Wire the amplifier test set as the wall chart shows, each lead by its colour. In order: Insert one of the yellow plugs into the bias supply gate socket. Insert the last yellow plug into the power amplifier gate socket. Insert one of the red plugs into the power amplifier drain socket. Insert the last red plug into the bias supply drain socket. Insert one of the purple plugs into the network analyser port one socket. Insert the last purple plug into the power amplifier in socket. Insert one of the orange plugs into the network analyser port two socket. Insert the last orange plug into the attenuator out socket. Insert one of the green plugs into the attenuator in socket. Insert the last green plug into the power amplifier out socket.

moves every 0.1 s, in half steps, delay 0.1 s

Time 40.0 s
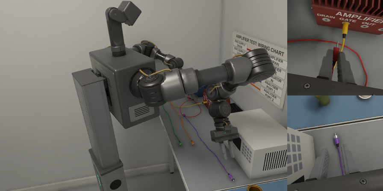C526 R577683442510588454402500480026e596576442 L572689597547588503508500400011e496601630

L539532528
L537520514
L523508504
hold
hold
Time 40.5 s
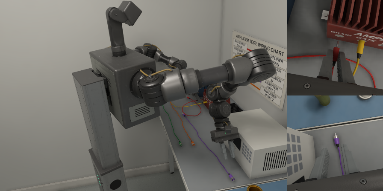C526 R578683441509588454402500480026e596576443 L580695602547588505511499401011e499605627

hold
hold
hold
hold
hold
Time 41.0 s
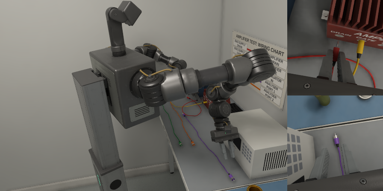C526 R577683441509588454402500480026e596576443 L580695602547588505511499401011e499605627

L502500502502500500500
L506500501
L510500500
L510498500
L511498502
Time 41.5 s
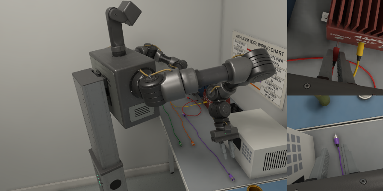C526 R577683441509588454402500480026e596576443 L582695603547588505511500401011e500606626

L511498502
L511500502
L513500502
L513500504
L513500504
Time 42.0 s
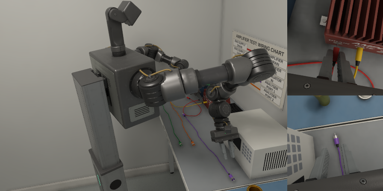C526 R577683441510588454402500480026e596576443 L584695603547588505511500401011e502606625

L513500504
L515500504
L519500503
L521500504
L521500504
